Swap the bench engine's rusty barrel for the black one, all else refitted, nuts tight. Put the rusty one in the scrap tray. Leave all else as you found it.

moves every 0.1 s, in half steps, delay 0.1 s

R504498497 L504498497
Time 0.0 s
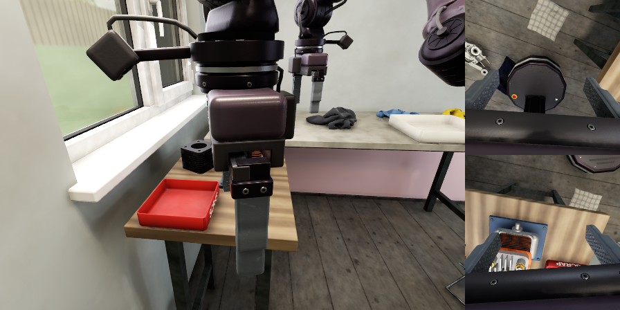C523 R546533408500600500513500401110e620450421 L501537299500600500487500599110e555458247

R504494497 L504496497
R502486500e494486501 L502486498e499490504
R502472500e494472501 L502474498e497476505
R504462497e494462501 L504462497e499464504
R504452497e496458499 L504454499e501460506
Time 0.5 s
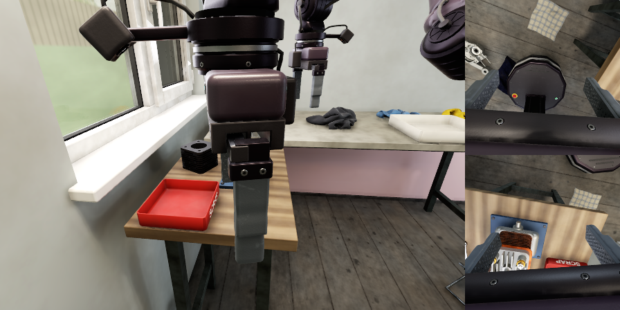C523 R546527408500600500513500401110e620445421 L501532299500600500487500599110e555453247

R504448497e496458499 L504448497e501458506
R502454498e494460501 L504454497e499462504
R502460498e494460501 L502460498e499462504
R502460500e494460501 L502460500e499462506
R502462500e494460501 L502462500e497464505
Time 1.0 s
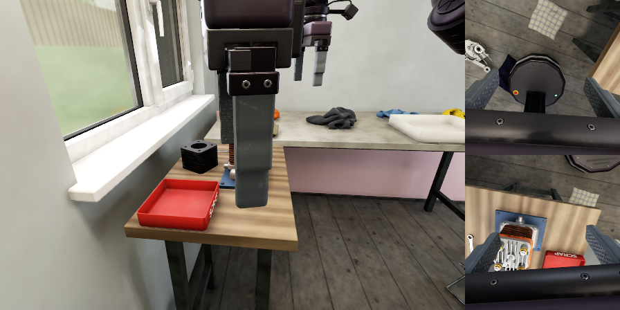C523 R546515408500600500513500401110e620434420 L501519299500600500487500599110e556442248

R504462497e494460501 L504462497e496464503
R504460497e494460501 L504460497e499462504
R504458497e494460501 L504458497e499462504
R504460497e494460503 L504460497e499462504
R502460498e494460503 L502460498e497462505
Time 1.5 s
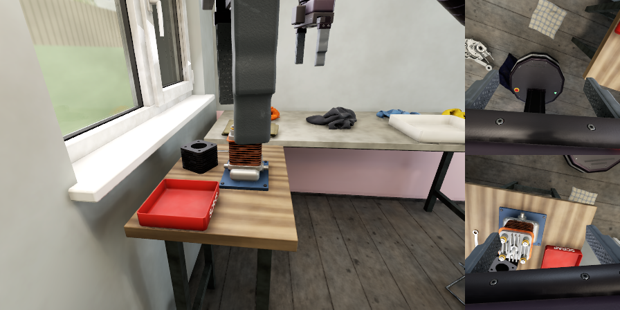C523 R546504408500600500513500401110e621423420 L501508299500600500487500599110e556431248

R502458500e494458501 L502458498e499462504
R504458499e494458501 L504460499e499462504
R504460497e494460503 L504462499e497462505
R504468497e491462506 L504468497e496464503
R504480497e491472506 L504480497e496476503
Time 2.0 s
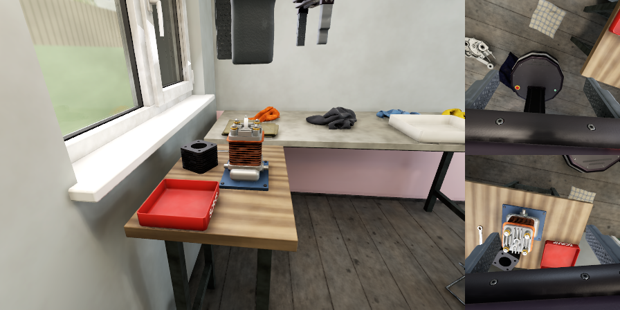C523 R546494408500600500513500401110e620412421 L501498299500600500487500599110e555420248

hold
R502496498 L502498498
hold
hold
hold
hold
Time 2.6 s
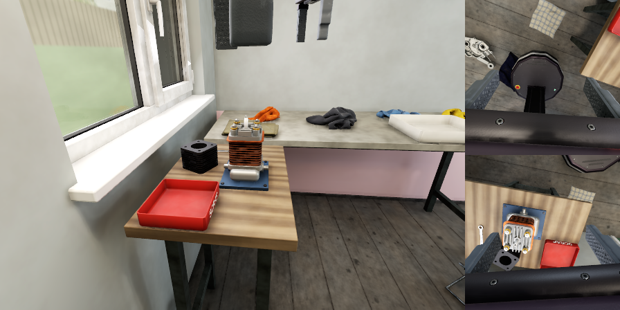C523 R546493408500600500513500401110e620410421 L501497299500600500487500599110e555418247

R504498497
R501502496496502501500
R501506494492502503500
R501510492490504504500e501522520
R500514488488504504500e498532527
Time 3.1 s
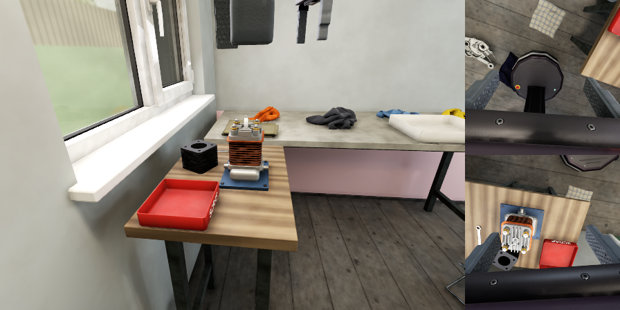C523 R546494407499600496512496401110e621413423 L501497299500600500487500599110e555418247

R498518486485504505500e498538529
R495520481481504505500e498544529 L504498497
R491524471478504503500e495552533
R490526463476504504500e489558534
R487528458476502504500e485564535
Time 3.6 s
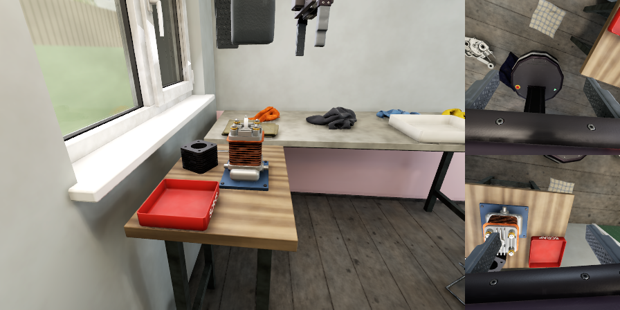C523 R543501401495597476508477403110e622426431 L501497299500600500487500599110e555418247

R484528450474500504500e479568534
R480528440474498502500e469572533
R479524430474494502500e458572529
R479522422476490500500e450570526
R480518416478488500500e440568520
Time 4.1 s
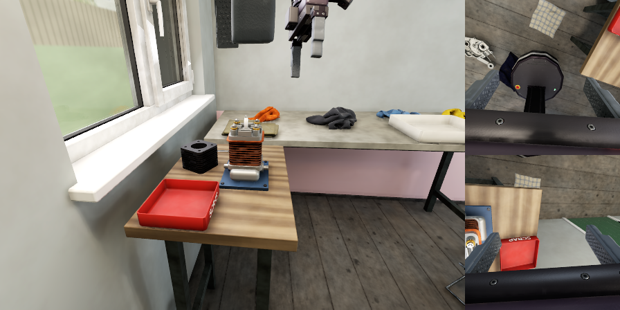C523 R538508386494589455511456411110e613446440 L501497299500600500487500599110e555418247

R482514412482486499500e432562515
R483510407484482501500e424548506
R489508407488480500500e417538499
R494506410494478499500e412528492
R497502417498476500500e413516486
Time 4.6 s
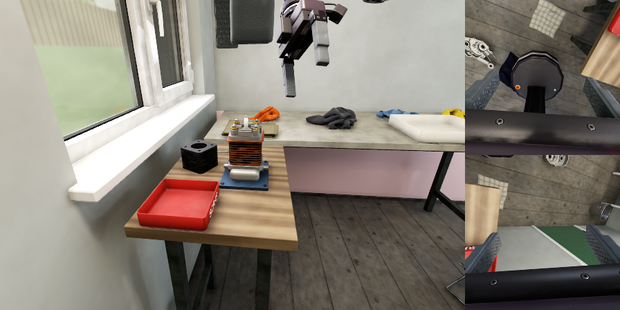C523 R533512359505581442526443422110e592458441 L501497299500600500487500599110e555418247

R500504425504476501500e414502479
R502504435509478503500e417484475
R504504447513480504500e422474470
R504506459517480505500e428464465
R501508469519482505500e435452462
